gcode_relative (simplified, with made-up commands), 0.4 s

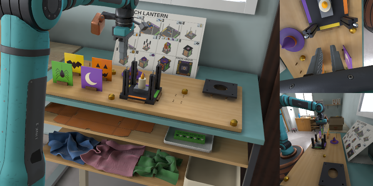R 724 -10 169, 2 0 -100, -100 -6 -2, 18. Camera -422 -457 607, 86 27 -44, 33 -94 7

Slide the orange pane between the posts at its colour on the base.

G91 G1 X28.7 Y73.1 Z-17.5 A-0.2 B-0.5 C0.0 S18.4
